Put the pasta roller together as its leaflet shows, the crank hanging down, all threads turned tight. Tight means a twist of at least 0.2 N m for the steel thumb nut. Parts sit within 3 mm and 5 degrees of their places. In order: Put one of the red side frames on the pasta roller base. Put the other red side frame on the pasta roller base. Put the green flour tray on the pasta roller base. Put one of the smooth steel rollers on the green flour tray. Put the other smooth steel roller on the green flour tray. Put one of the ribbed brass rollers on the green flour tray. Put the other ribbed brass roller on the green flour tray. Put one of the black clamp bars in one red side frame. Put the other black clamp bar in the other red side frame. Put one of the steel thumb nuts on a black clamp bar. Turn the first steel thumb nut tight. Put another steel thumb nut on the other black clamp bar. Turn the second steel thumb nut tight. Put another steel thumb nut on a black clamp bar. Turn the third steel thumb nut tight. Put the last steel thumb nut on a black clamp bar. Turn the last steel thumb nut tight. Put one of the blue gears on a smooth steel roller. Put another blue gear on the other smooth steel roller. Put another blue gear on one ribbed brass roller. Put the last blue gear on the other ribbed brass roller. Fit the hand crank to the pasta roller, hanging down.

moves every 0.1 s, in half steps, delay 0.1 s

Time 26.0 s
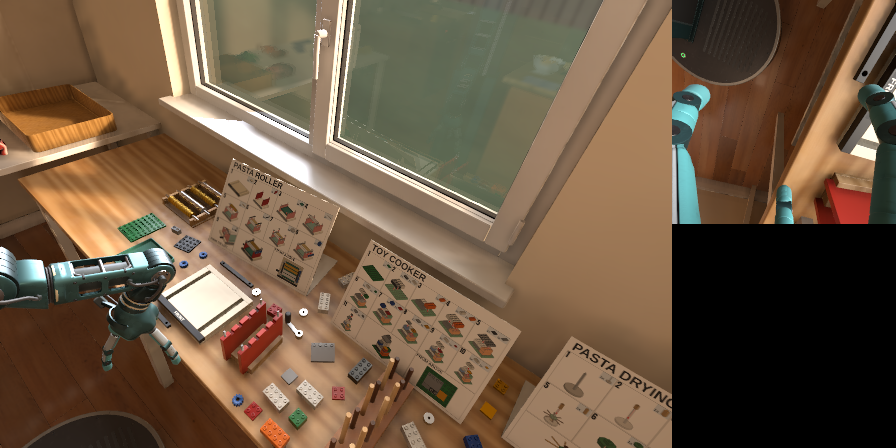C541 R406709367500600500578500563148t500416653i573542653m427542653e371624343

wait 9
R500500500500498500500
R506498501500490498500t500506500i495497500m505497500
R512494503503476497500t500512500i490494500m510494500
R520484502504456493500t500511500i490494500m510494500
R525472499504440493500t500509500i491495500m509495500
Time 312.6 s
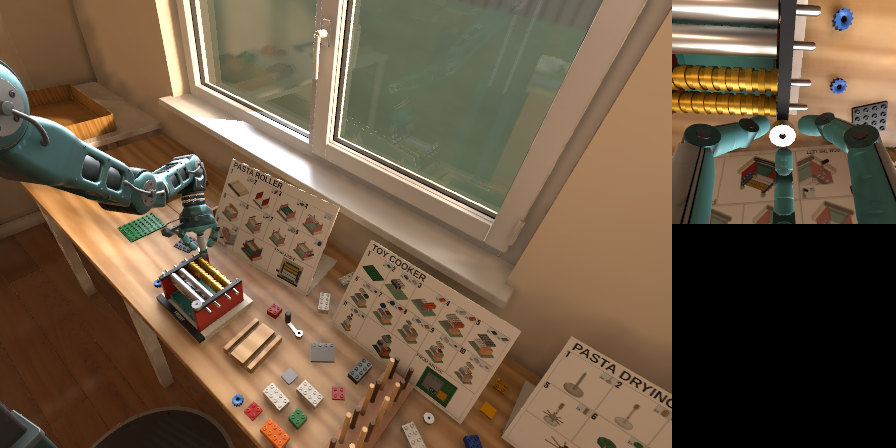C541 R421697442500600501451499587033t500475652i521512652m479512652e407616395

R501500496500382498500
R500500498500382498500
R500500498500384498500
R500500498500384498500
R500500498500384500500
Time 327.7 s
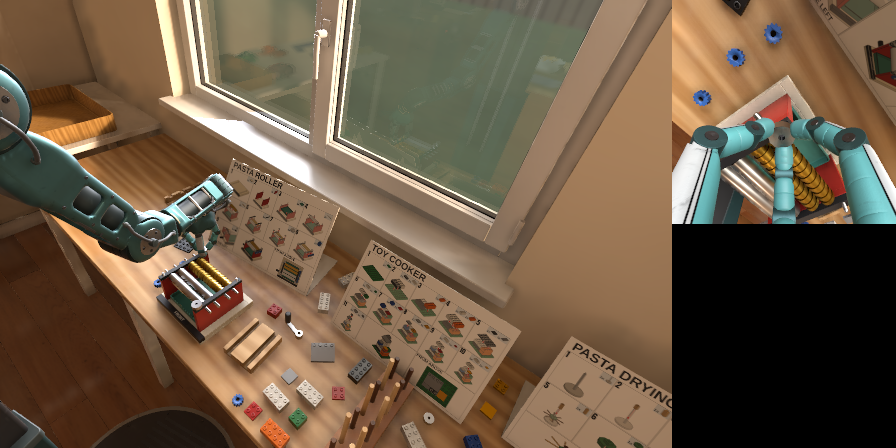C541 R421698441500600500595500469018t500480652i514508651m486508652e414627375

R498500500500522500500t500522488i477489485m524488484
R498500498500520500500i477489485m524488484
R500500500500492500500i477489486m524488485
Ri477489486m523488485
Rt500523488i477489486m523489485
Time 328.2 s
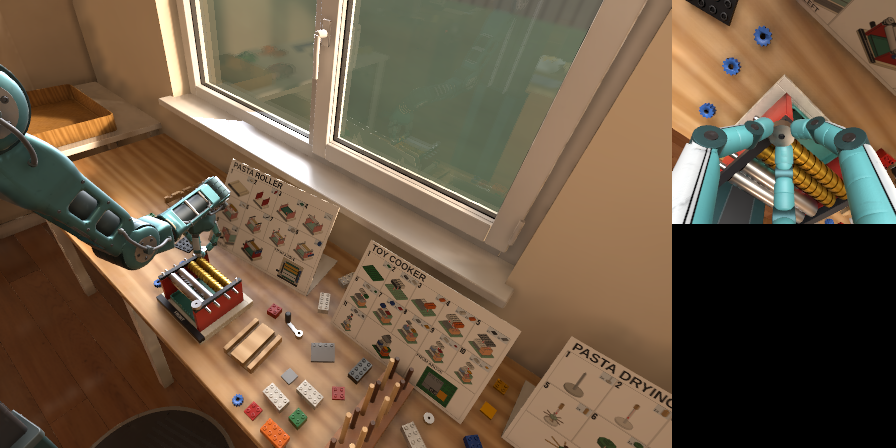C541 R421698441500600500593500464018t500480652i514508651m486508651e414627375

Ri478489486m523488485
Ri478489486m523488485
R498500500500506500500t500528483i472485480m528485479
R498500500500516500500t500530482i471484478m529484477
R498500500500522498500i471484478m530484477
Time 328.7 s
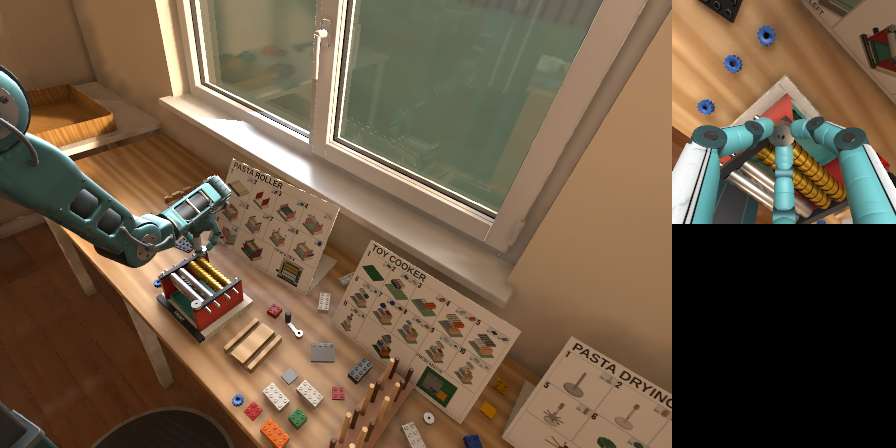C541 R421698441500600500592500461018t500480652i514508651m486508651e414627374

R500498498500522498500i471484478
R500498500500518500500
R500500500
hold
hold
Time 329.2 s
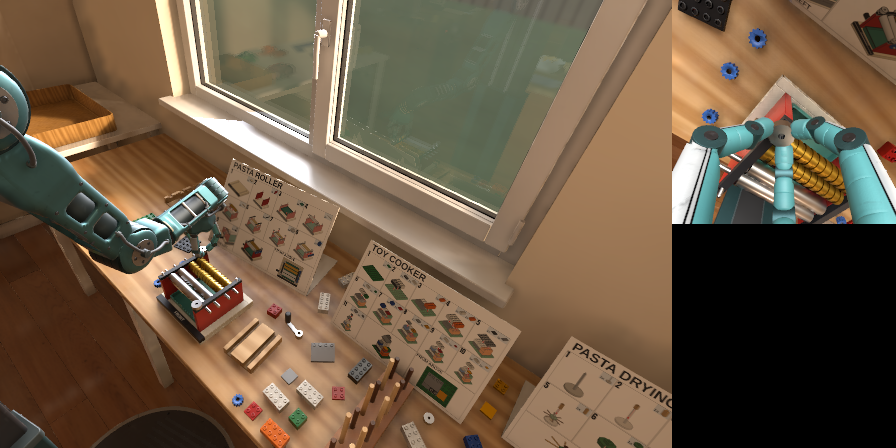C541 R421698441500600500587500450018t500480652i514508651m486508651e413629372

hold
hold
R500498502
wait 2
R500498502500506500500t500516492i484491491m516491491
Rt500501500i499500500m501500500
R500498500500506500500t500499500i501500500m499500500
R500494500500506500500t500499500i501501500m499501500
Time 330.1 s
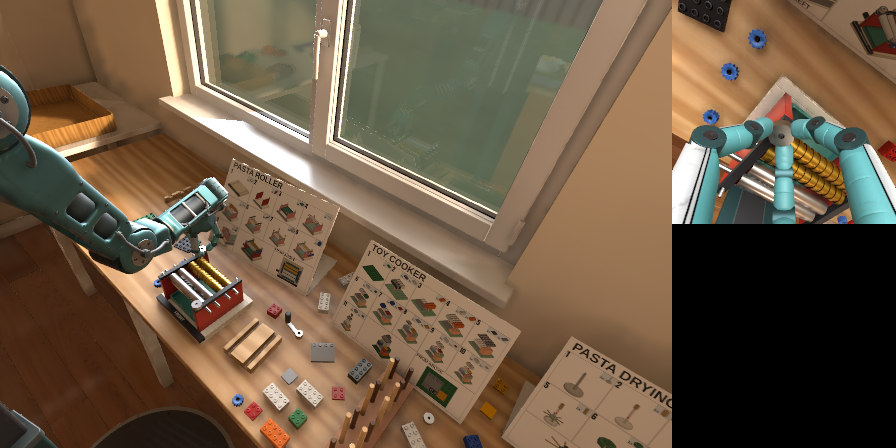C541 R421698441500600500586500449019t500479652i514508652m486508652e413629372

R500482500t500498499i501500499m499500499
R500466502500498500500t500498499i501501499m499501499
R499452506498472502500t500497500i505503500m495503500
R495442511498446502500
R492432519499430504500i504503501
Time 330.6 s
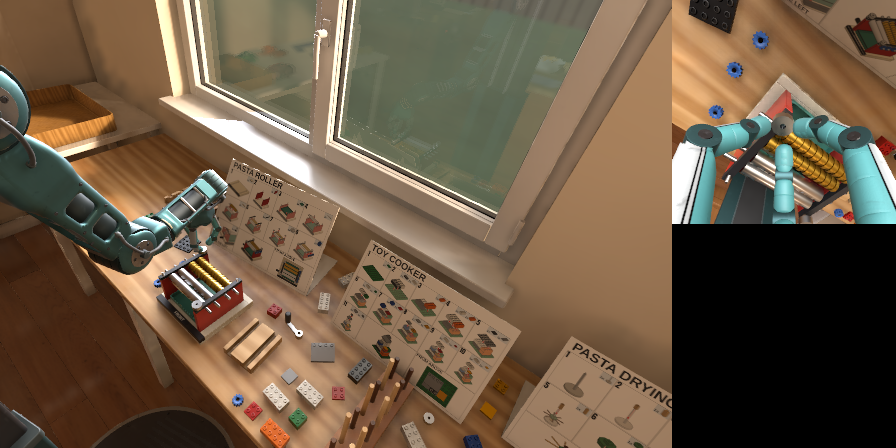C541 R421689442499600500592500460028t500475652i518511652m482511652e414627375

R490430526499426504500
R493432550506436499500m499501500
R496438575517450496500
R495438595526454492500
R492434609532450487500
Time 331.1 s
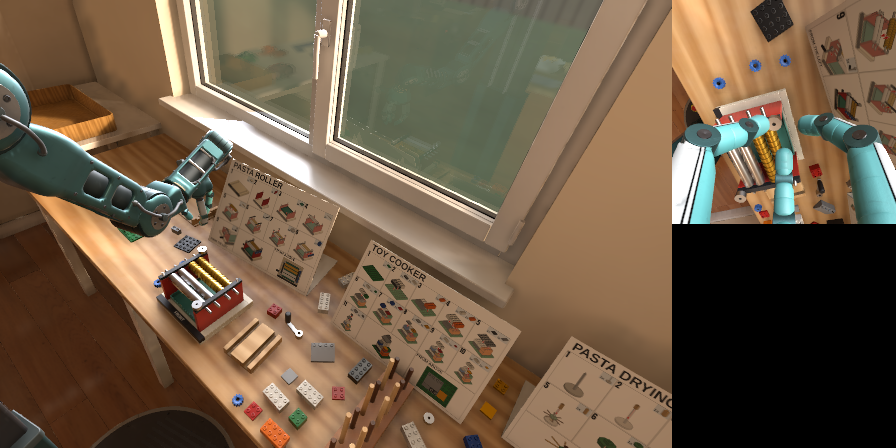C541 R419672456500600508599499516033t500475652i521512652m479512652e417616393

R489430614533444481500
R490428612533438472500
R491428605532428464500
R491428594530422457500
R495430579523418452500
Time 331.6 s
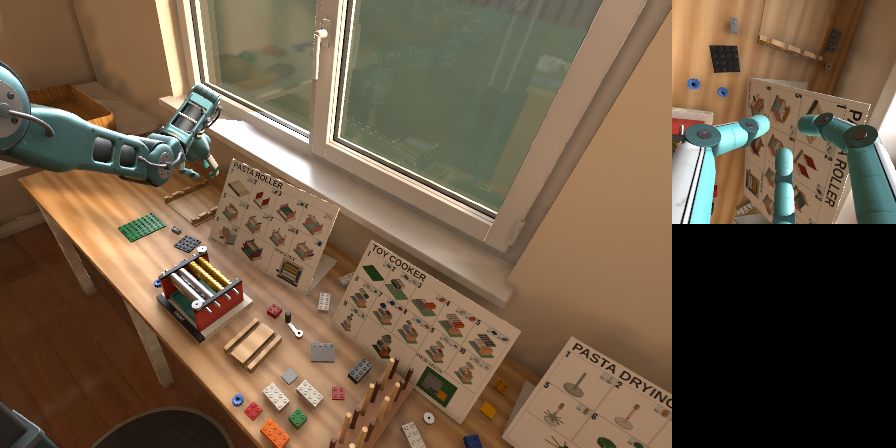C541 R417652486509591540569466564033t500475652i521512652m478512652e412599411

R500434564516416448500
R506436548508416444500
R511438535500418443500
R512436521491420441500
R512434509482422441500
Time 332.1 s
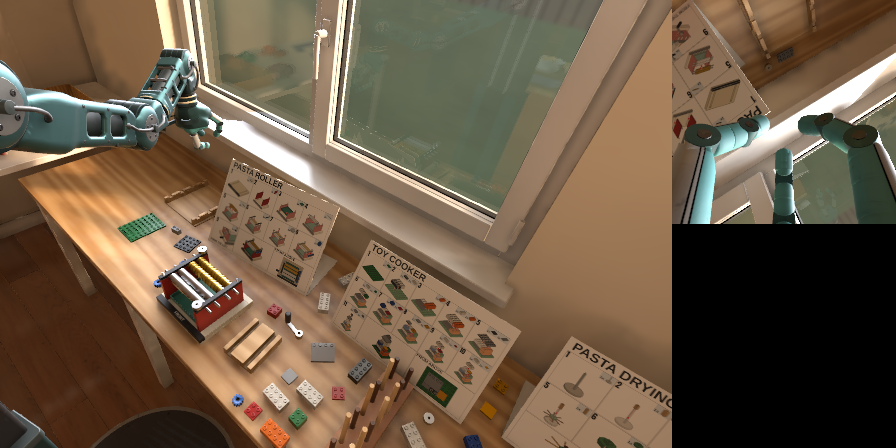C541 R418634501512582557484445582033t500475652i521512652m478512652e404588418

R513428495473426439500
R514422485465430437500
R508412471458436441500
R501404459455442445500
R486400450453446453500
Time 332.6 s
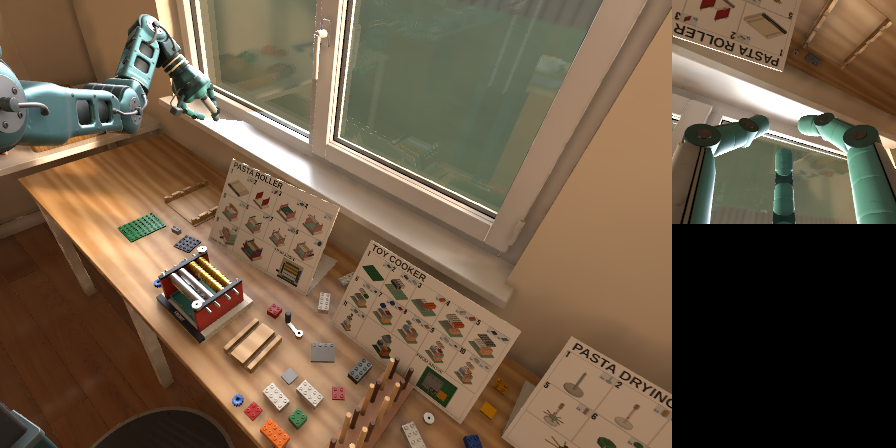C541 R421615498523587544420490560033t500475652i521512652m478512652e397584420

R471398444455448463500
R455400443460442479500
R445408445463434492500
R444418455469424501500
R452428469476418507500
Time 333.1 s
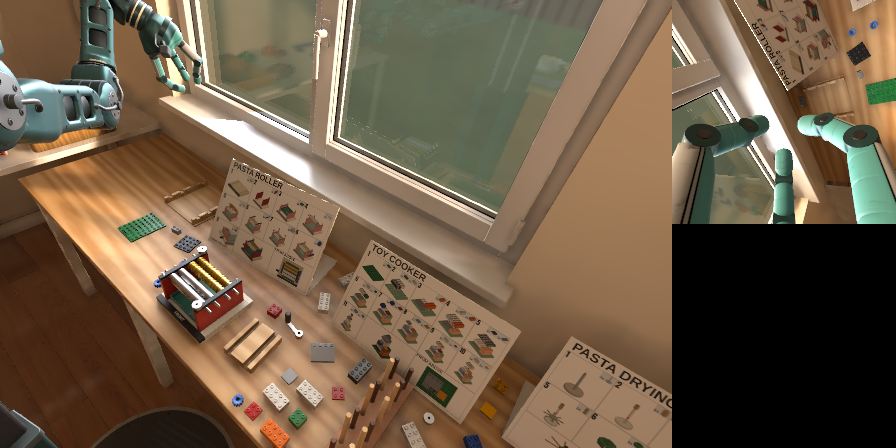C541 R410586482527593525404528497033t500475652i521512652m478512652e387582420

R467442484484420507500
R479454495490430506500
R490470500495448503500
R496484499500464502500
R498494500500480502500
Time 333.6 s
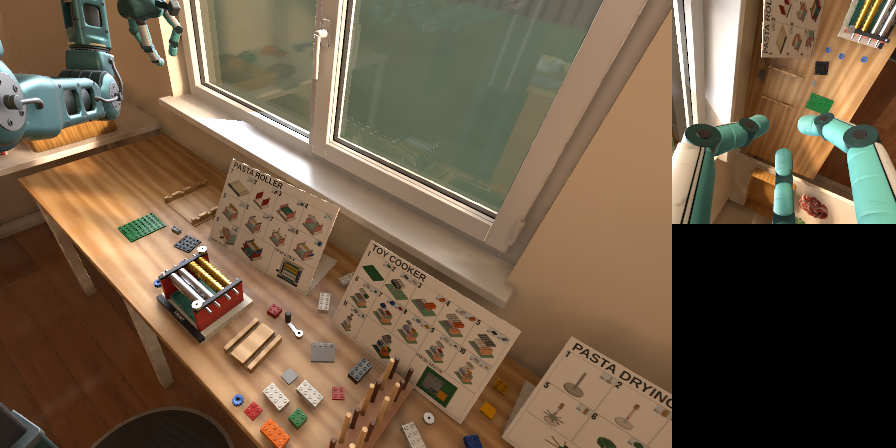C541 R403574479507597525424521439033t500475652i521512652m478512652e390579422

hold
hold
hold
R500504500
R500512500e498514500
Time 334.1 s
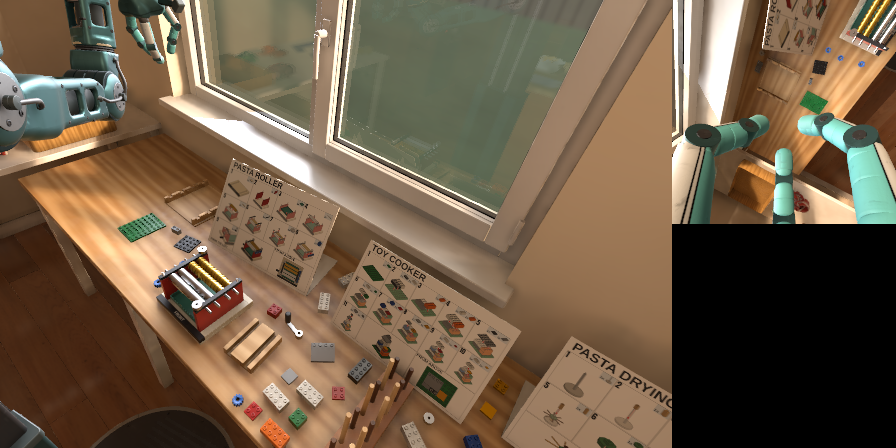C541 R402574479505597525427520435033t500475652i521512652m478512652e391580422

R500522500e498524500
R500530500e498532500
R500538500e498538500
R500546500e498546498
R500552500e499552496
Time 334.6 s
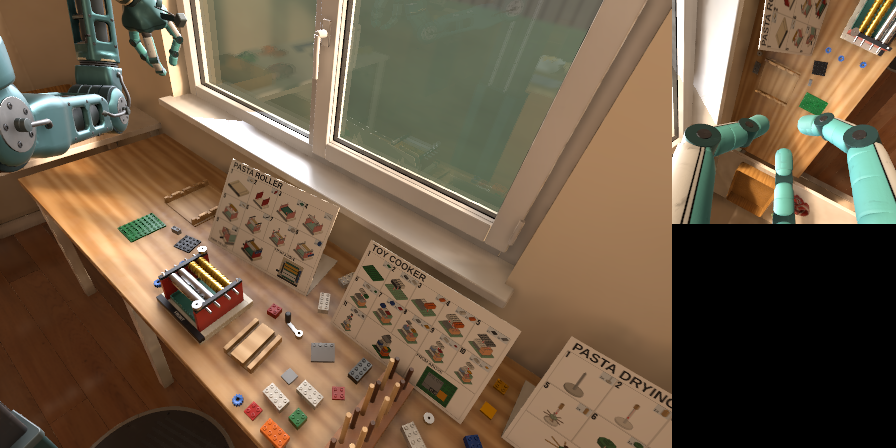C541 R402582479505597525427521435033t500475652i521512652m478512652e391586422

R500550500e498550498
R500546500e500546500
R500540500e500542500
R500540500e500542500
R500542500e500542500
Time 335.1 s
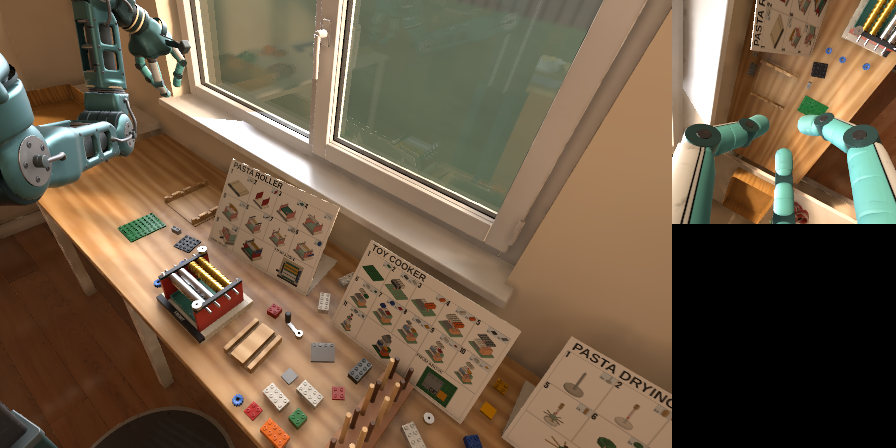C541 R402596479505597525427521435033t500475652i521512652m478512652e391601421

R500540500e500542500
R500540500e500542500
R500544498e500544500
R500546498e500546498
R500538500e500540500
